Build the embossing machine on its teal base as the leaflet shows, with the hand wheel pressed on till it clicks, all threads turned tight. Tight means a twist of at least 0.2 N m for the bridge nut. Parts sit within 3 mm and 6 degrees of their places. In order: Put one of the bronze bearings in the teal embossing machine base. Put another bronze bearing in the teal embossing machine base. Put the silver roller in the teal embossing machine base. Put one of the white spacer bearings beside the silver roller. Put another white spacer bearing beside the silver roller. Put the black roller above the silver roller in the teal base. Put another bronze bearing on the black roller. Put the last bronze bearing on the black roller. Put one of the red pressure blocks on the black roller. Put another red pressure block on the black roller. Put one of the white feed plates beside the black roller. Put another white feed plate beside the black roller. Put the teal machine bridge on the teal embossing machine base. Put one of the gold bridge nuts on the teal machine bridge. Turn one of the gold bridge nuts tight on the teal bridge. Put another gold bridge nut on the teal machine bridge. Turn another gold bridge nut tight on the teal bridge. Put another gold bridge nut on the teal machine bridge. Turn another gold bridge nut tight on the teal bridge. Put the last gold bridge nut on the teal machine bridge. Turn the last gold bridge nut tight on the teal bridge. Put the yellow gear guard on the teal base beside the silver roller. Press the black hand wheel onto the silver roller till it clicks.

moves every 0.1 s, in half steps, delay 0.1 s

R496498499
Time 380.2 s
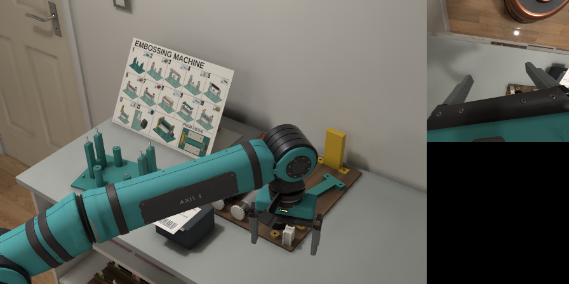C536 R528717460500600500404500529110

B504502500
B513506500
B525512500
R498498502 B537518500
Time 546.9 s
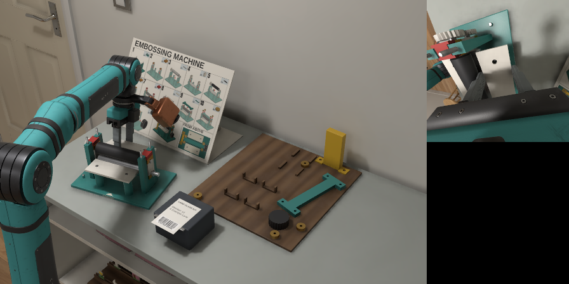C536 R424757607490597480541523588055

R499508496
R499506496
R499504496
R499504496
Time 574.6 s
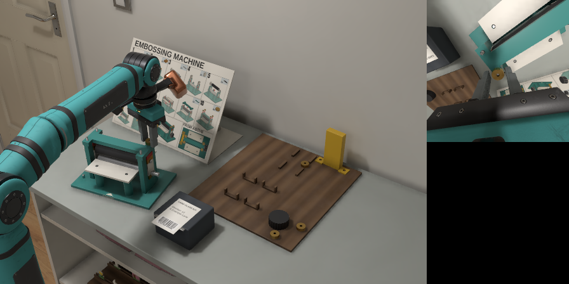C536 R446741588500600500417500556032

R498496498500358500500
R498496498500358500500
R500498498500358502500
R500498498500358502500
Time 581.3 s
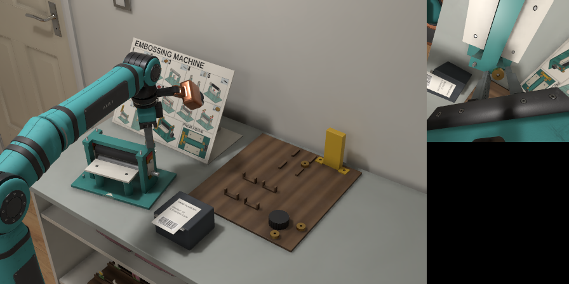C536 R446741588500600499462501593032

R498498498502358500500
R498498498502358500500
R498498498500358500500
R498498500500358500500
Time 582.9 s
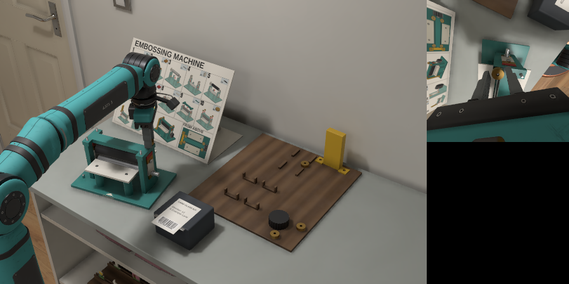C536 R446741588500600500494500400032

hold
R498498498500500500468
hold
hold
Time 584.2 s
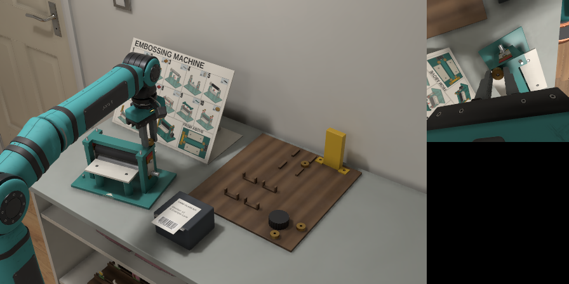C536 R447742588500600500422500438024

R498498498502642498500
R498498498500642498500
R498498498500642498500
R498498498500642498500
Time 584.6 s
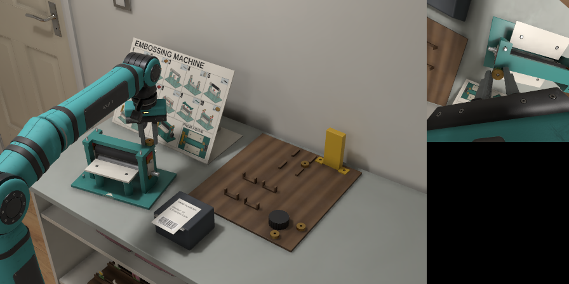C536 R446742588500600500400500504024

R498498498500642498500
R498498498500642498500
R498498498500642498500
R498498498500642498500
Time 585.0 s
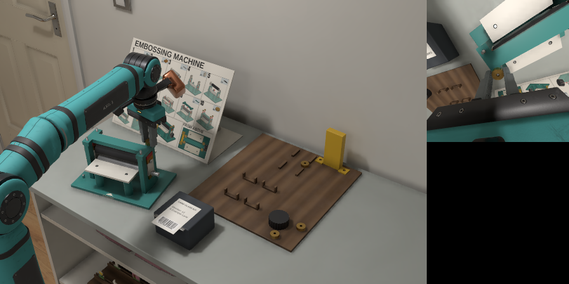C536 R446742588500600500442500581024

R498498498498642500500
R498498498498642500500
R498498498498642500500
R498498498498642500500
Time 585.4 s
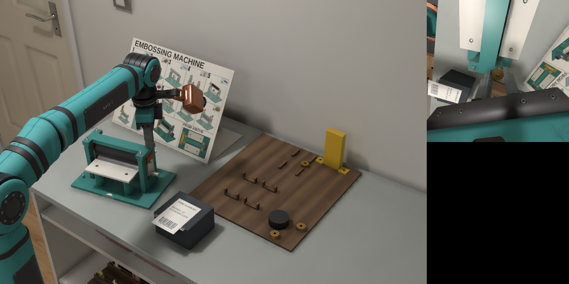C536 R446742588500600500509500600024

R498498498500642500500
R498498498500642500500
R498498498500642500500
R498498498500642500500
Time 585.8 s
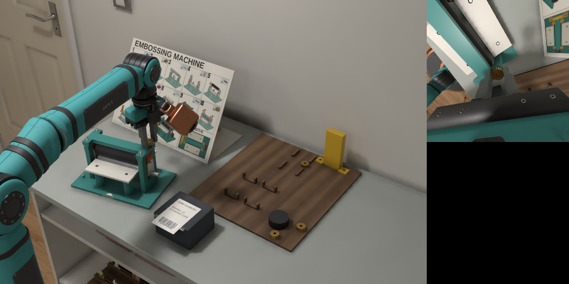C536 R446742588500600500584500554024

R498498498500642500500
R498498498500614500500
R498498498500570500500
hold
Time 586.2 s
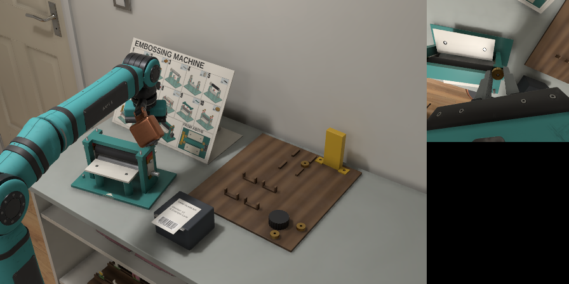C536 R446742588500600500599500484024

hold
hold
hold
R498498498500502500510
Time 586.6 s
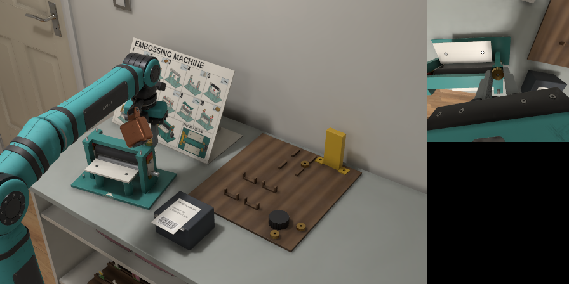C536 R446742588500600500597500476024

R498498498500502500508
hold
hold
R498498498500488500500
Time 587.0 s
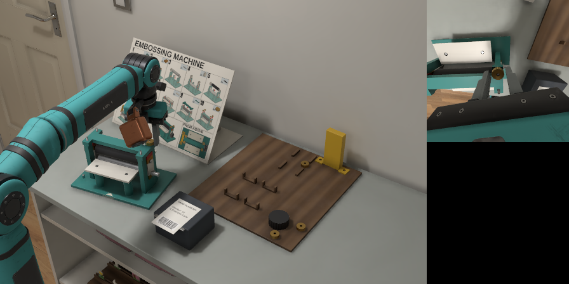C536 R446742588500600500597500476032

R498498498500448500500
R498498498500406500500
R498498498500374500500
R498498500500360500500
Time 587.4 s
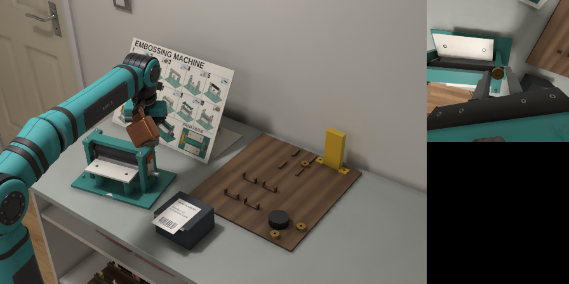C536 R446742588500600500600500498032

R498498500500354500500
R500498498500354500500
R500496498500354500500
R500496498500354500500
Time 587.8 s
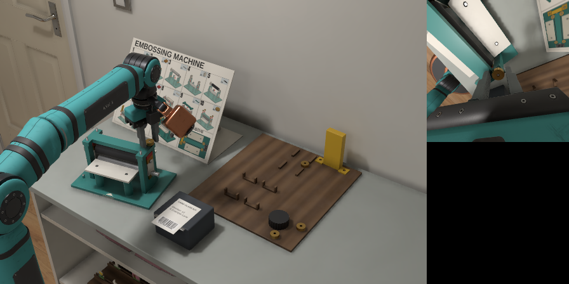C536 R446742588499600500563501578032

R498498498500354500500
R498498498502354500500
R498498498502354500500
R498498498502354500500
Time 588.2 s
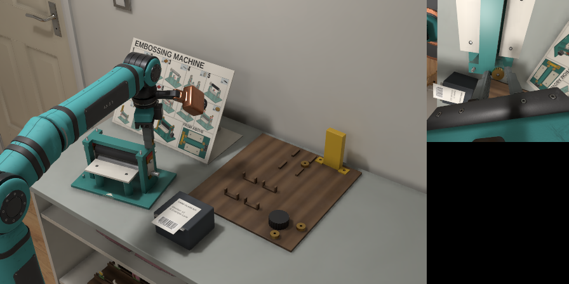C536 R446742588500600499495501600032

R498498498502354500500
R498498498502354500500
R500498498500354500500
R500498498500354500500
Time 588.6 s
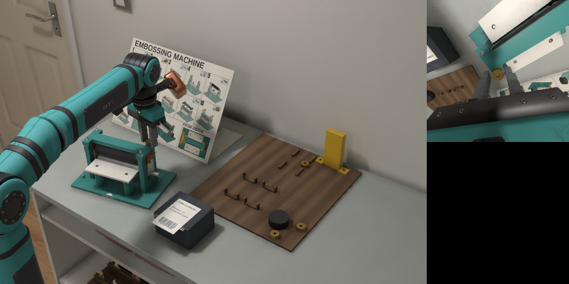C536 R446742588500600500417500555032

R500498500500354500500
R498498500500354502500
R498496498500354502500
R498498498500354502500
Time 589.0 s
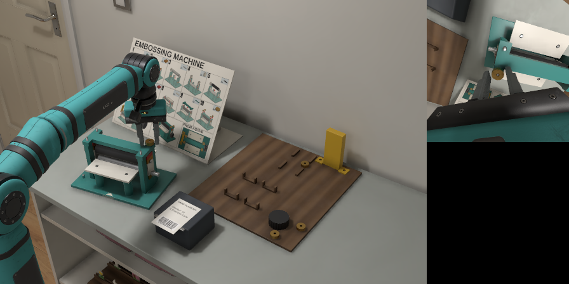C536 R446742588501600500401501486032

R500498498500356502500
R500498498500356502500
R498498498500354500500
R498498498500354500500
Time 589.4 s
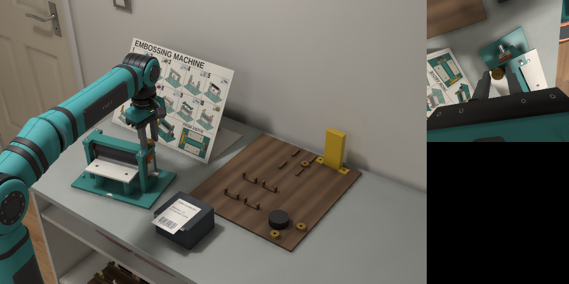C536 R447742588501600500452500412032

R498498498500358500500
R498498500498396500500
R500498500498440500500
hold
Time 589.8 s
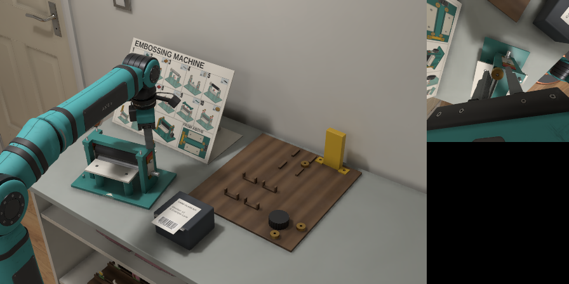C536 R446742588501600501522501403032

hold
R498496498
hold
R498498498500502500468
R498498498
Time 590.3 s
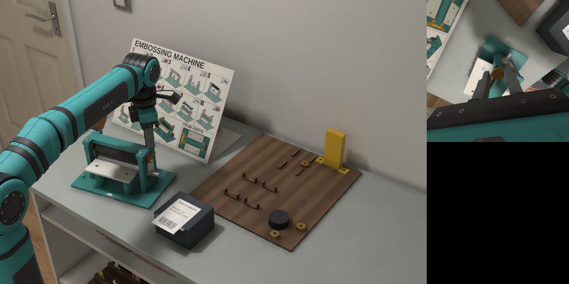C536 R446742588501600500528500404032

hold
hold
R498498498500520500500
R498498498500564500500
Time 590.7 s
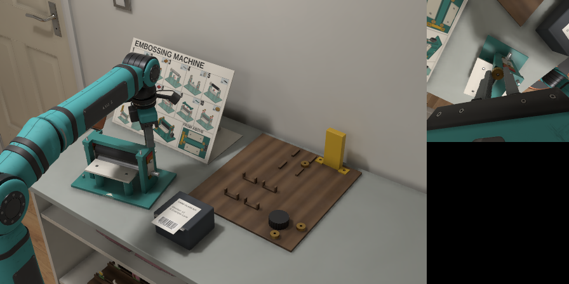C536 R446742588501600500525500403024

R498498498500606500500
R498498498500632500500
R498498498502642500500
R498498498502646500500
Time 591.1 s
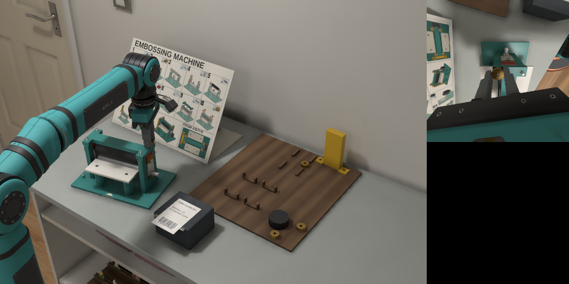C536 R446742588500600500471500404024

R498498498500646500500
R498498498500646498500
R498498498500646498500
R498498498500646498500
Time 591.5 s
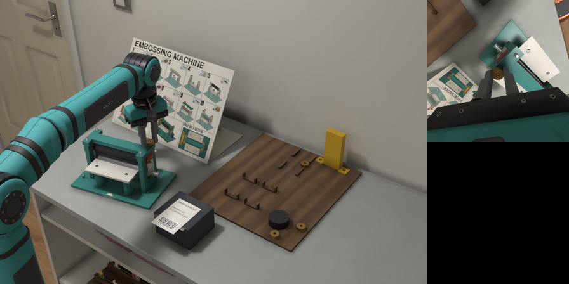C536 R446742588500600499406500467024

R498498498502646498500
R498498498500646498500
R498498498500646498500
R498498498500646498500
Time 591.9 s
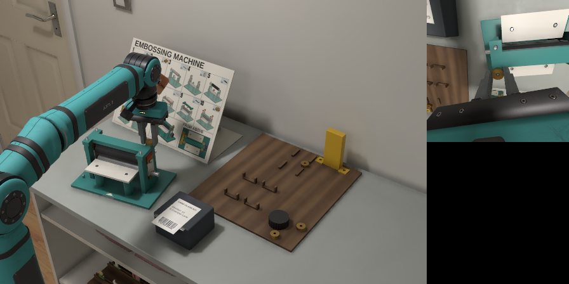C536 R447742588500600500412500547024

R498498498500646498500
R498498498498646498500
R498498498498646500500
R498498498498646500500
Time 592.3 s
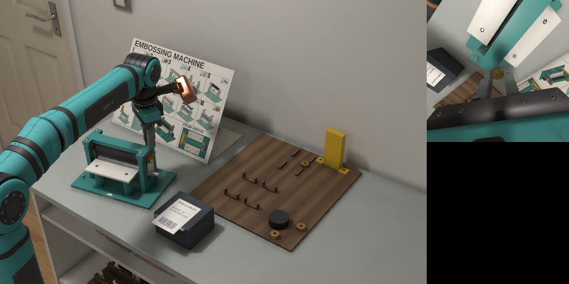C536 R447742588500600500466500594024

R498498498498646500500
R498498498498646500500
R498498498498646500500
R498498498500646500500
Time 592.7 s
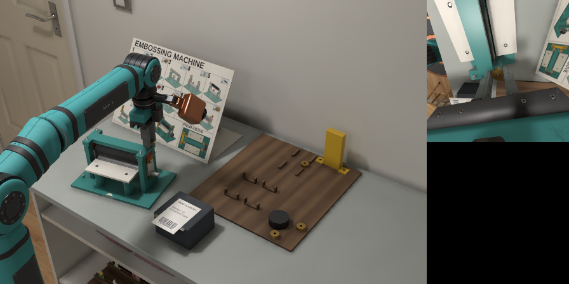C536 R446742588500600500555500584024

R498498498500646500500
R498498498500648500500
R498498498500648502500
R498498498500634502500
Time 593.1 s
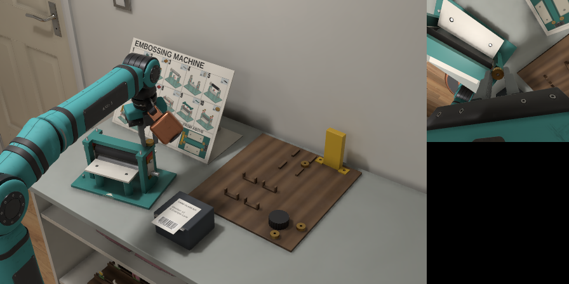C536 R446742588500600501599499516025

R498498498500592502500
hold
R498498500500518500500
hold
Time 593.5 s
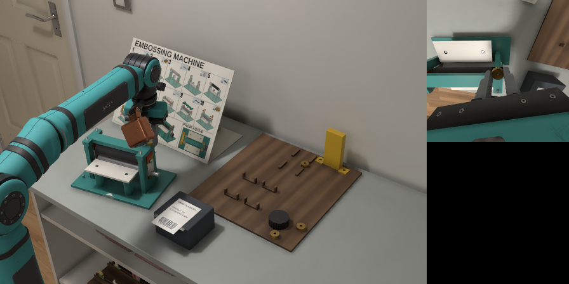C536 R446742588500600500598500478024

hold
R498498498500502500500
R498498498500502500510
R498498498500502500509
hold
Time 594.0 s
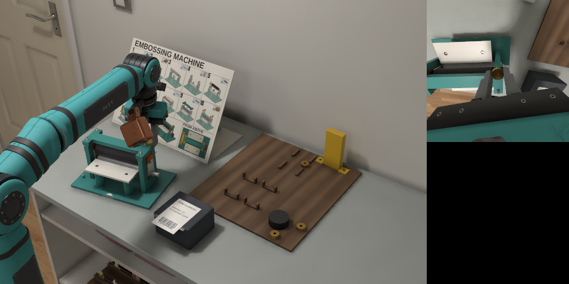C536 R446742588500600500597500477025

hold
hold
R498490498
R498478498500498500500
R506466493500490500500
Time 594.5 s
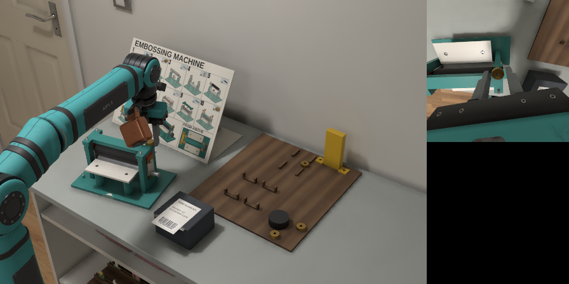C536 R446741588500600500597500476033

R518458485500480500500
R544462469500462500500
R569470448500446500500
R593484433500432500500
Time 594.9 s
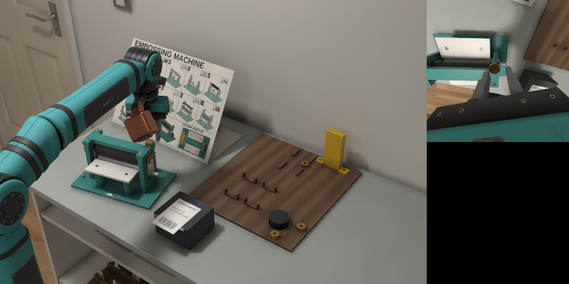C536 R450735585500600500599500489033

R603496423500426500500
R610506420500422498500
R612514418500420498500
R613518416500418498500
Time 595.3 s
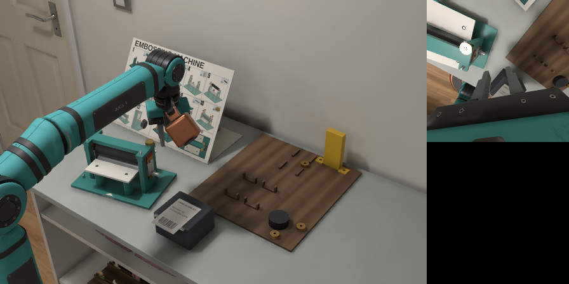C536 R467735574499600501595501531033

R613522416498418498500
R611526416498418498500
R610530418498420498500
R610534418500420498500
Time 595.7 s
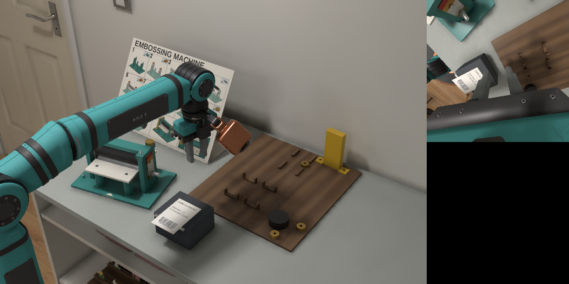C536 R485739560499600500571501570033

R610536420500420498500
R608540420500418498500
R608544421498418498500
R606550421498418498500
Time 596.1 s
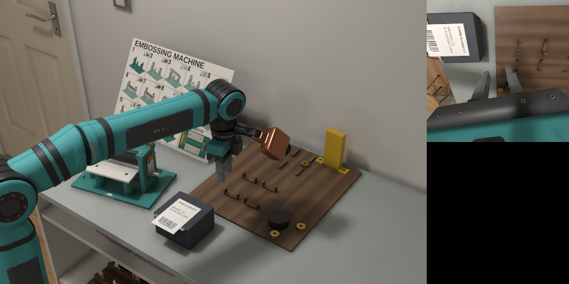C536 R501744549499600501538500592033

R603556423500420498500
R598564426500420498500
R593572431500420498500
R581580440500424498500
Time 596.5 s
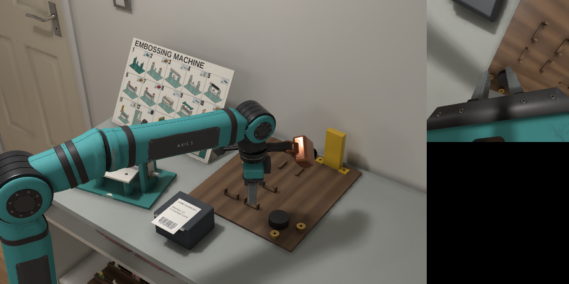C536 R520755536499600500487500599033

R564584453500430498500
R539574470500446498500
R518556484500464498500
R506534493
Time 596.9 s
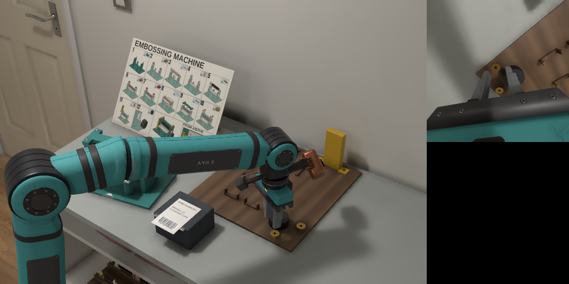C536 R531768529499600500452500588033

hold
hold
hold
hold
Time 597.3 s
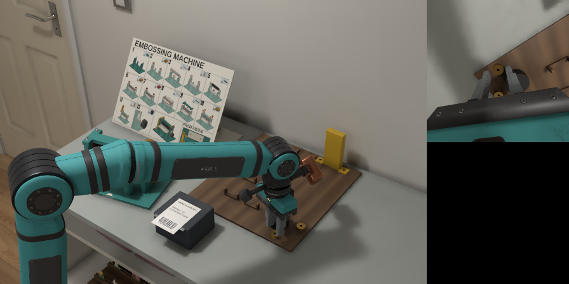C536 R531771528500600500447500585033

R498504500
R498512500
R498520500
R498524498
R497520497
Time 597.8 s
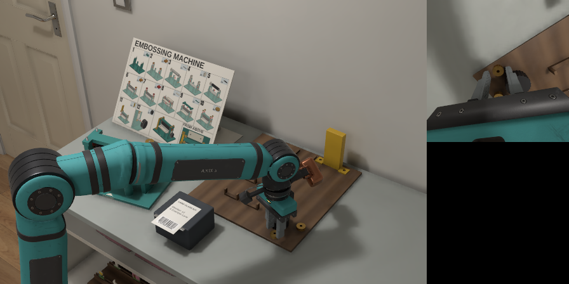C536 R531774528500600500448500585033

R497516497
hold
hold
R498498500
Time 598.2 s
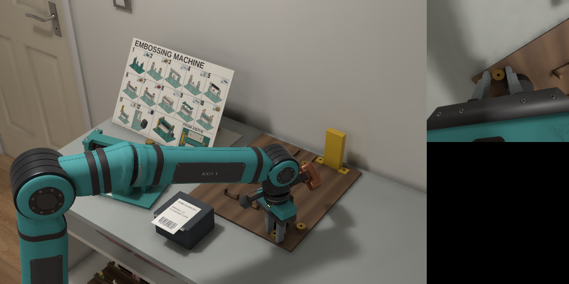C536 R531776528500600500448500585033

hold
hold
R498496500500498500467
hold
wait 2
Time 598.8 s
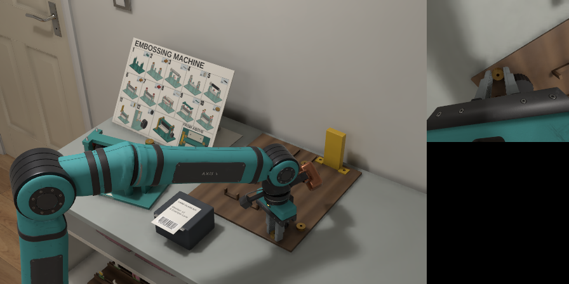C536 R531776528500600500447500585024

R498492498
R498482498500502500500
R496460499500494500500
R492432500500476500500
R475412509500450500500
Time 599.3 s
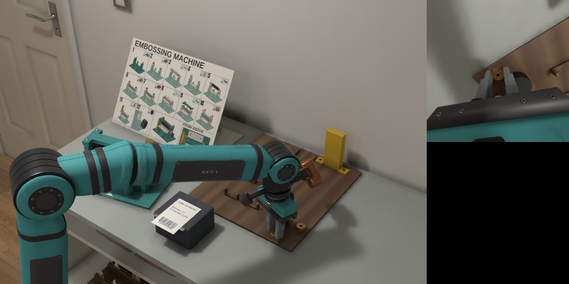C536 R531772528500600500444500583024

R454400523500422500500
R429402535500402500500
R410408546500390500500
R398418551502386500500
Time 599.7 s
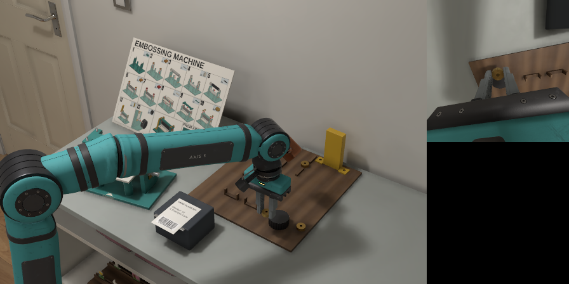C536 R522756533501600499411501546024

R393430556502386502500
R388438559502386502500
R386444561500386502500
R384450560500384502500
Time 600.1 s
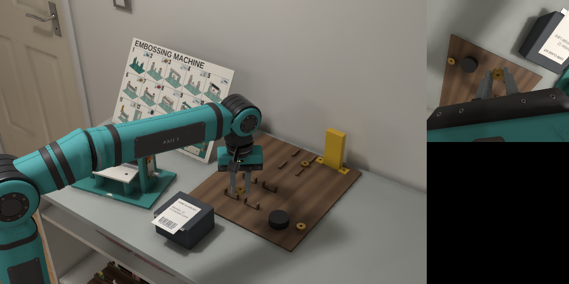C536 R505746542501600500401501483024

R382454560500384502500
R380458561500384502500
R379462563500384502500
R379464563500386502500
